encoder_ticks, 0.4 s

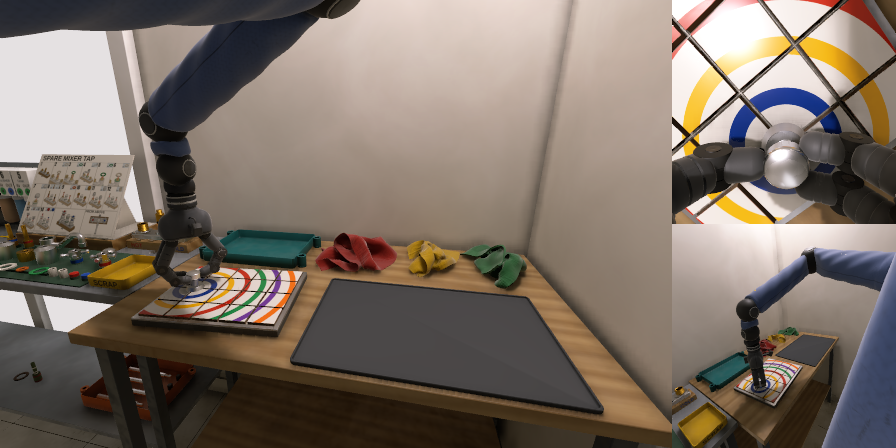R joints 108 9 -115 115 -63 7 31, 593 92 48, 0 0 -100, -95 30 0, 20, tips 0 -23 158, 15 20 160, -15 19 160. Torso joints 633. Base. Camera 225 -571 390, 79 54 -29, 56 -83 -1
3275,2155,742,3362,1330,2123,2405,20,0,-23,158,15,20,160,-15,19,160,633,0,0,2048

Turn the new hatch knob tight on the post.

3240,2171,782,3363,1283,2106,2913,5,0,-10,152,15,9,155,-15,9,155,633,0,0,2048
